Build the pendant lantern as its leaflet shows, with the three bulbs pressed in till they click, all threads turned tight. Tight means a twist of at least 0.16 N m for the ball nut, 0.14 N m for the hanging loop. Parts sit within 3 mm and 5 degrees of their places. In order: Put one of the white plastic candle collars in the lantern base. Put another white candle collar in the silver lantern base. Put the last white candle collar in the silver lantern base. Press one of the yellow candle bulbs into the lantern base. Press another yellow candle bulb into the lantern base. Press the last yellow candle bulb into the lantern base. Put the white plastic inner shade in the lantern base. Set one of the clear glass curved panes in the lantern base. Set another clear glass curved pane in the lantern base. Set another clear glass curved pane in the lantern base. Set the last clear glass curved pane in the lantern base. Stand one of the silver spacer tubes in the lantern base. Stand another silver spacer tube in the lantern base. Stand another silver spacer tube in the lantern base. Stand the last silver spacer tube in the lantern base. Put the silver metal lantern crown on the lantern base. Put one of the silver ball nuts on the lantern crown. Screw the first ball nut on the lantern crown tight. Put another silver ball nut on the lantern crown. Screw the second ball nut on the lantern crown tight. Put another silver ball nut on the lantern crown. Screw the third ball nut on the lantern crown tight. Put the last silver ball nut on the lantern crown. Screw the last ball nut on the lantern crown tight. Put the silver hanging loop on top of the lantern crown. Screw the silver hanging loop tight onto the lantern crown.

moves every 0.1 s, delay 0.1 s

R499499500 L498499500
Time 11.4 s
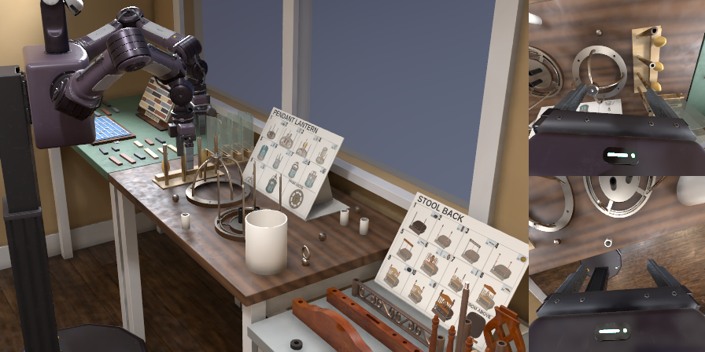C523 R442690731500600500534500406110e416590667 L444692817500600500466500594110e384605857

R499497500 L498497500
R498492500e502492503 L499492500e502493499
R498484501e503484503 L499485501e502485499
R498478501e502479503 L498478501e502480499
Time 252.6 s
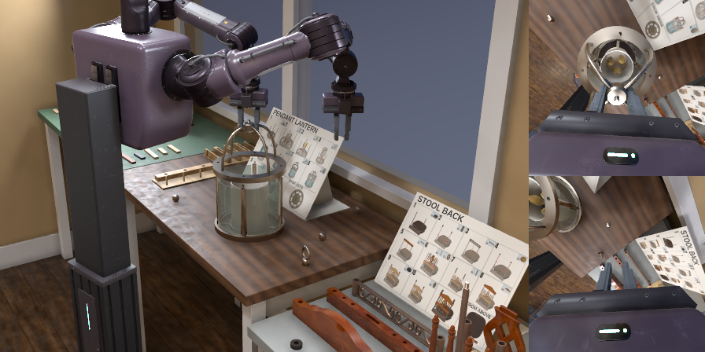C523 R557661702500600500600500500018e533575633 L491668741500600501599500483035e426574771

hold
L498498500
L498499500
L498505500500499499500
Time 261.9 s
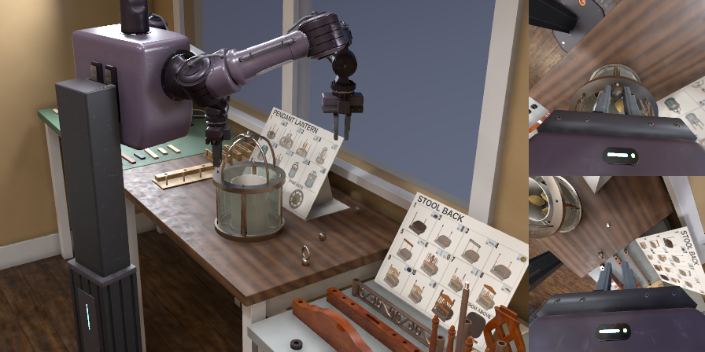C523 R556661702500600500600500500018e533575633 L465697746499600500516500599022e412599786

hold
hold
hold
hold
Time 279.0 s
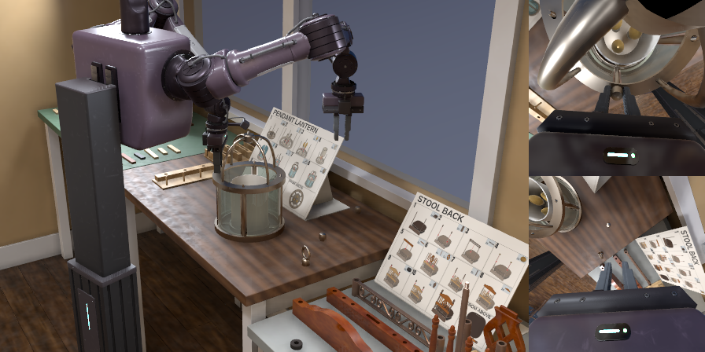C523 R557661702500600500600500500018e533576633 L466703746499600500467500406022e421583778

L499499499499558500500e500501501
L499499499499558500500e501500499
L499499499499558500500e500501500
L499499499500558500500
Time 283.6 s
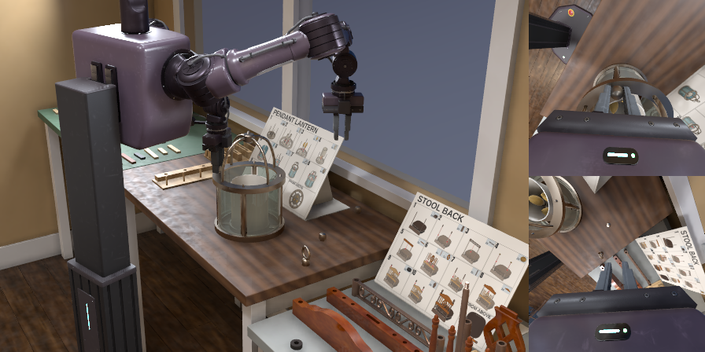C523 R557661702500600500600500500018e533575633 L466703746500600500551500586022e412603786

L499500499500558500500e508485495
L499500499500558500500
L499500499500558500500
L499500499500558500500e508486494
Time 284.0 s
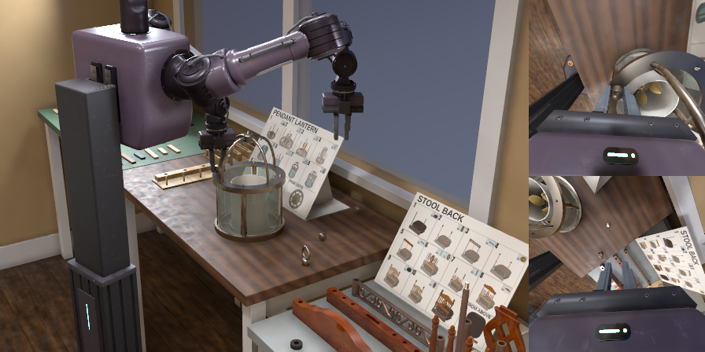C523 R557661702500600500600500500018e533575633 L465703746500600500600500503022e415595784

L499500499500558500500
L499500499500558500500
L499500499500558500500e509484491
L499500499500558500500
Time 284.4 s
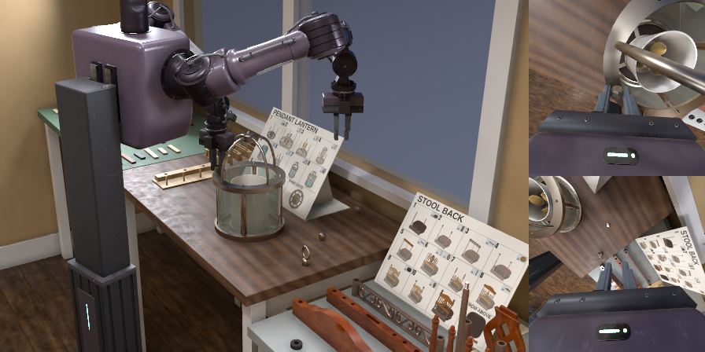C523 R557661702500600500600500500018e533575633 L465703746500600500565500424022e419587781

L499500499500558500500
L499500499500558500500e506493494
L499500499500558500500e502501499
L499500498500558500500e502501499
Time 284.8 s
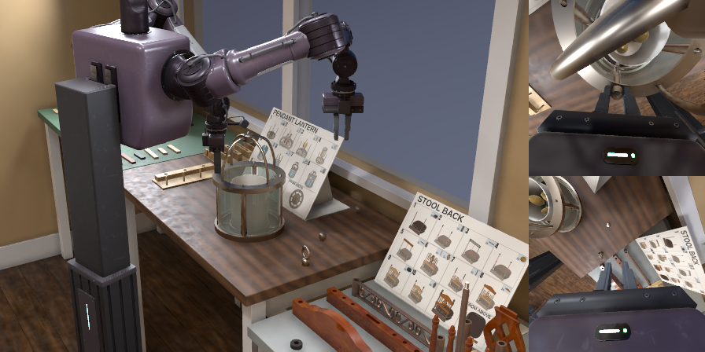C523 R557661702500600500600500500018e533575633 L465703746500600500481500402022e421583779

L499500498500558500500e501501500
L499500498500559500500e502500499
L499500498500558500500e502503500
L499500498500558500500e501502500
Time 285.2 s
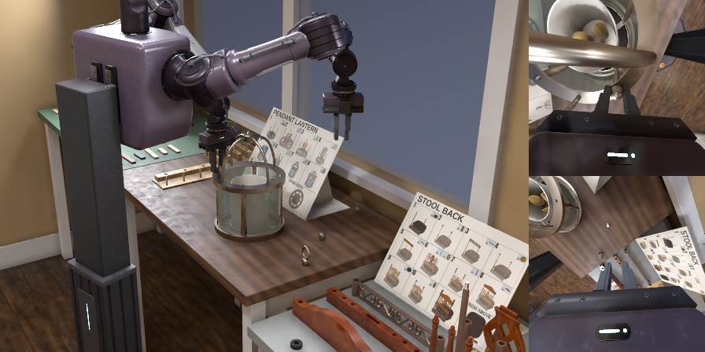C523 R557661702500600500600500500018e533575633 L465703746500600500411500454022e421583778

L499500498499556500510e501500499
L499500498499546500508
L499500498500531500500
L499500498500507500500
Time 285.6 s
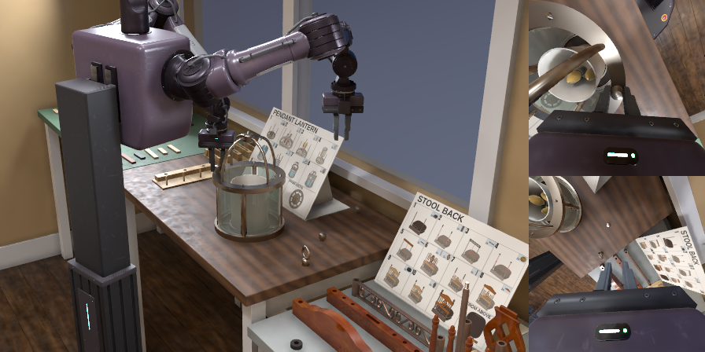C523 R557661702500600500600500500018e533575633 L465703746500600500402500522022e422582778

L499500498499483500500
L499499501500462500500
L498499501500448500500
L497500501500443500500
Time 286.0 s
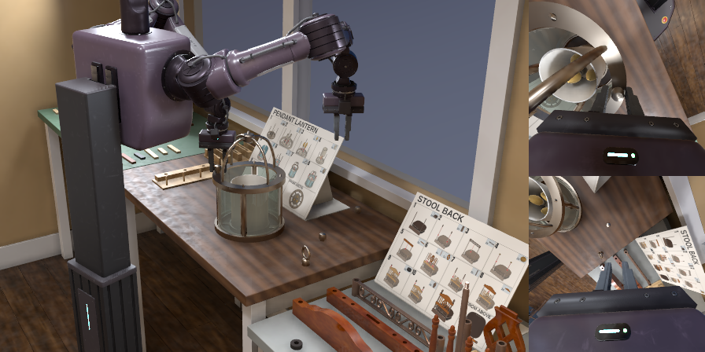C523 R557661702500600500600500500018e533575633 L466703745500600500400500503030e421584779

L498500500500442500500
L499499499500442500500
L499499500501442500500
L499500500501442500500e494514506
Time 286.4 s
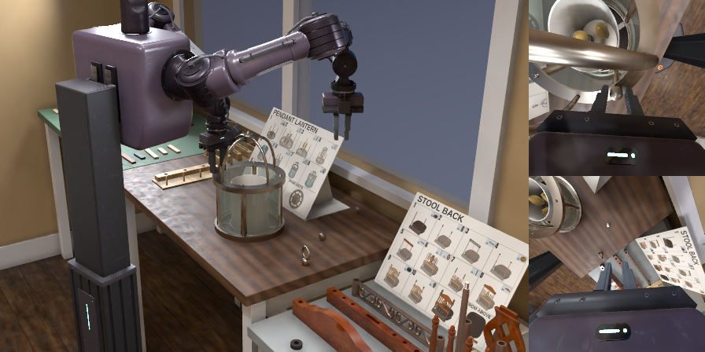C523 R557661702500600500600500500018e533575633 L466703746500600499435499424030e417592783

L499500500500442500500
L498500500500442500500
L498500500500442500500
Re500500503 L498499500500442500500e496512502
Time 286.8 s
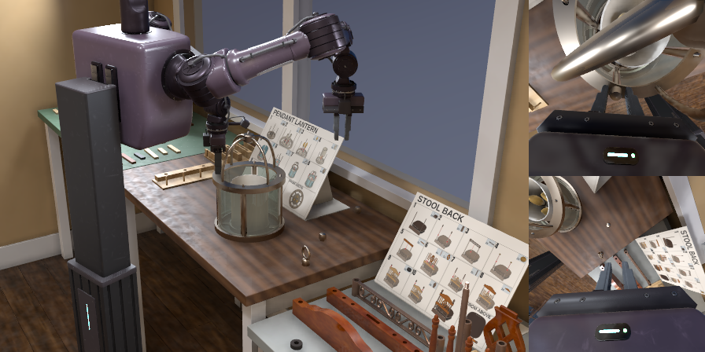C523 R557661702500600500600500500018e533575633 L466703746500600499529500404030e413601786

L498499500501442500500
L499499499501442500500
L499500499500442500500
L499500500500442500500e497510501
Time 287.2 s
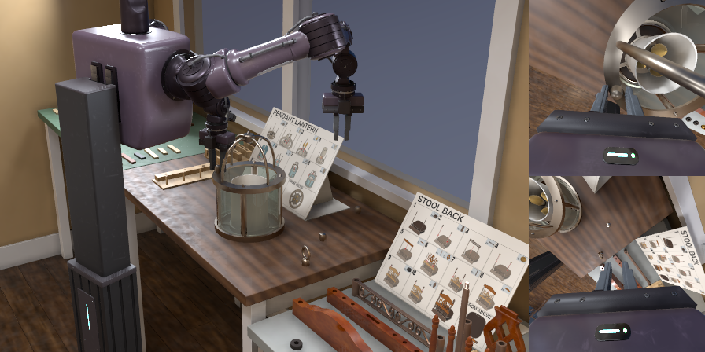C523 R557661702500600500600500500018e533575633 L466703746500600500593500463030e411607787

L498500500500442500500e500501500
L498500500501442500500e501499500
L499499499500442500500e503496499
L499499499500442500500
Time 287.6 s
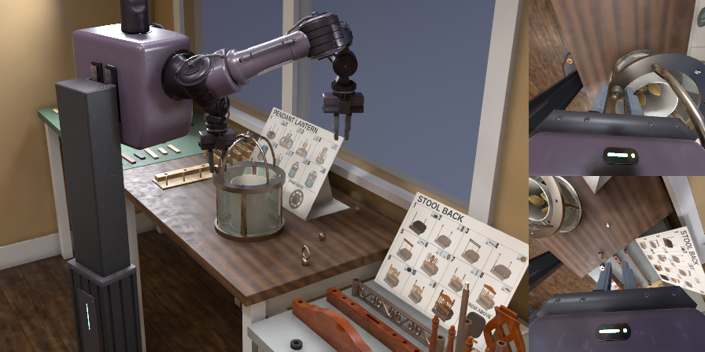C523 R557661702500600500600500500018e533575633 L466703746500600500592500540030e411607787

L499499500500442500500e500502500
L498500500500442500500e501497500
L498499500500442500500e502499499
L498500499500442500500e502500499
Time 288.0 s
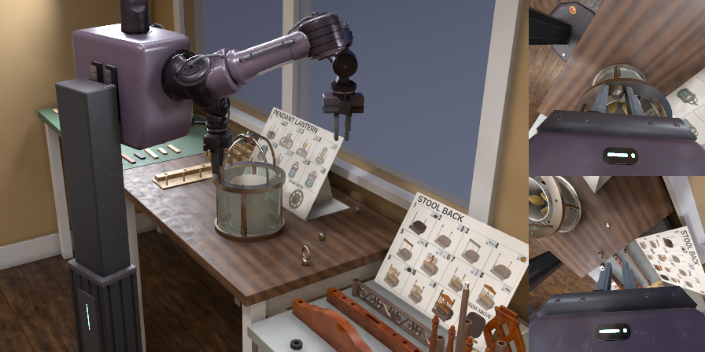C523 R557661702500600500600500500018e533575633 L466703746500600500526500597030e411606787

L498500500500444500482
L499499500500456500500e499507500
L498499500500473500500
L498499500500498500500
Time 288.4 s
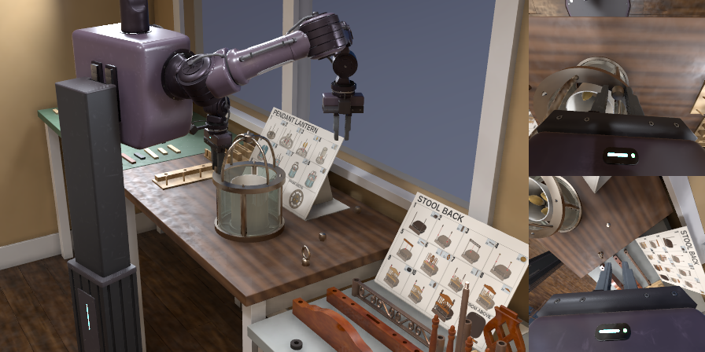C523 R557661702500600500600500500018e533575633 L466703746500600500449500586030e411608787

L498500500500521500500
L499500499500540499500e505491498
L499500499500553499500
L499500499500558500500e506486498
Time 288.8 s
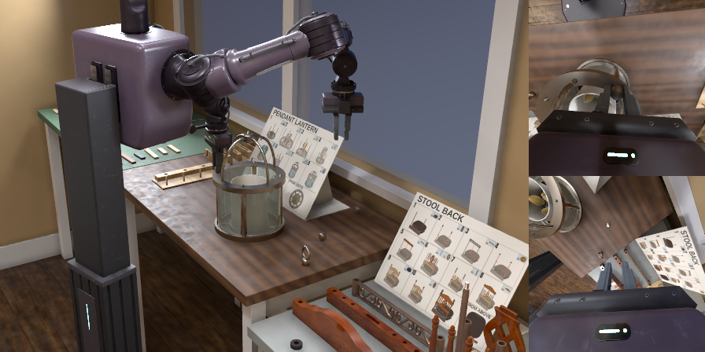C523 R557661702500600500600500500018e533575633 L465703746500600500471499596022e411606787

L499500499500558500500
L499500499500558500500
L499500498500558500500e506486497
L499500498500558500500
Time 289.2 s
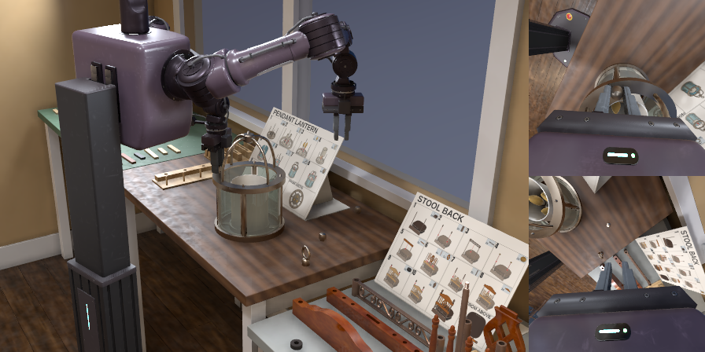C523 R557661702500600500600500500018e533575633 L465703746500600500565500576022e414599785

L499500498500558500500e509485494
L499500498500558500500
L499500498500558500500
L499500498500558500500e508485493
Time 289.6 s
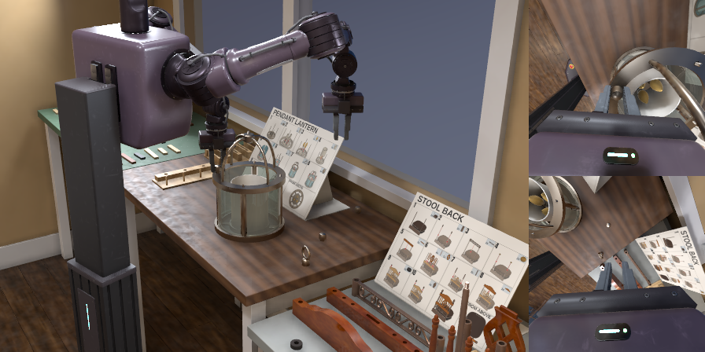C523 R557661702500600500600500500018e533575633 L465703746500600500600500497022e416592783

L499499498500558500500
L499499498500559500500
L499499498500559500500e510485490
L499499498500558500500
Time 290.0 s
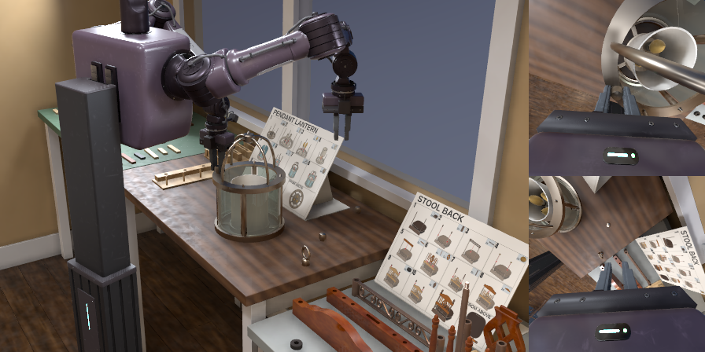C523 R557661702500600500600500500018e533575633 L466703746500600500568500427022e419587781

L499499498500558500500e505494495
L499499498500558500500e501502500
L499499499499559500500e500504501
L499499498499559500500e501503500
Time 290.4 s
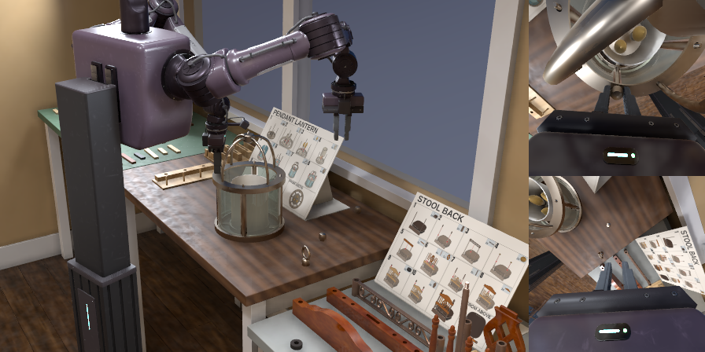C523 R557661702500600500600500500018e533575633 L465703746500600500476500403023e421584779

L499499499500559500500e501502500
L498499499500559500500e502499498
L498499499500556500500e500501500
L498499500500542500500
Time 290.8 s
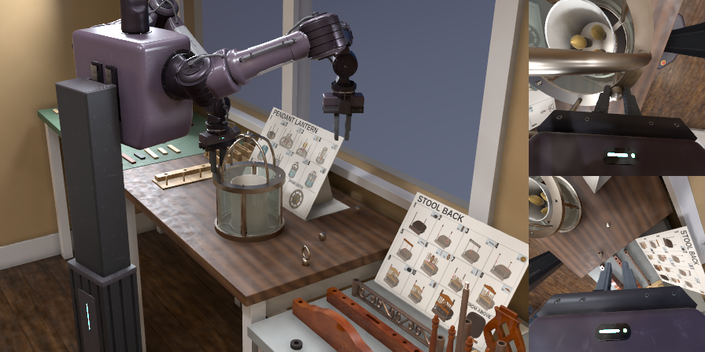C523 R557661702500600500600500500018e533575633 L466703746500600500414500449023e421583778

L498500501500525500500
L499500501500512500500
hold
hold
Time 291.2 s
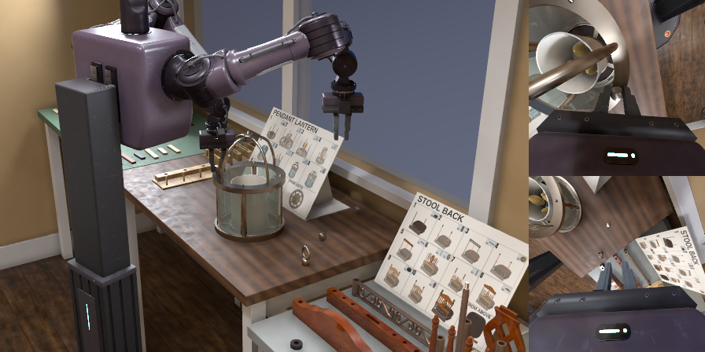C523 R557661702500600500600500500018e533575633 L465703746500600500401500489022e421583778

L499500500500501500510
hold
hold
hold
R498501500500499500524 L498497500
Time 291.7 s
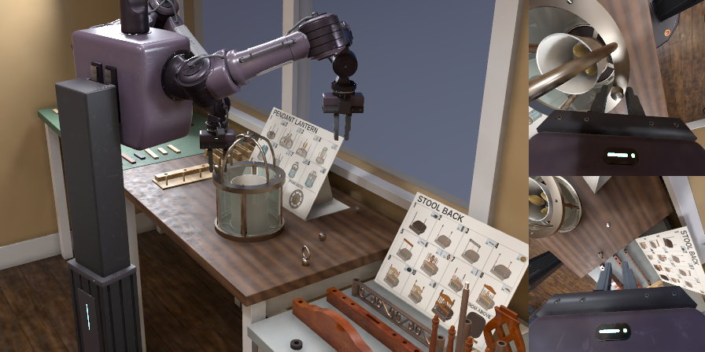C523 R557661702500600500600500500018e533575633 L466703746499600500400500490032e422583778

R496513502500493500500 L497482502500498500500
R494528505500486500500 L495467506500494500500
R493539508500481499500 L489462518500485500500
R492545511500479499500e508521518 L484463530500476500500
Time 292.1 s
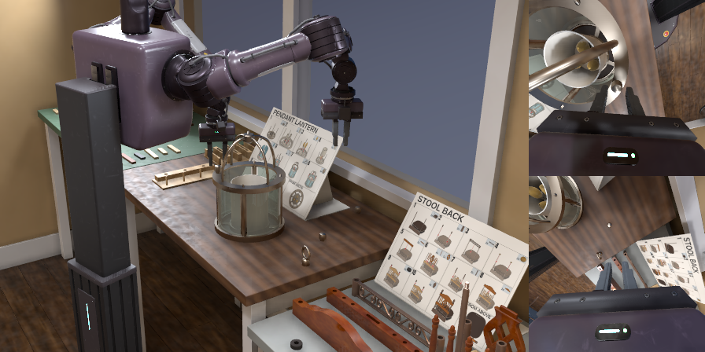C523 R556670704500600500599500515022e535579637 L465694748500600500401500483032e413576780

R491547512500477500500e509529518 L480469539500469500500
R492547511501477500500e508532517 L478476544500464500500e452505518
R493548510501477500500e505530518 L477480546500463500500e453512516
R493548509500477500500e503526522 L477481547500462500500e459506508
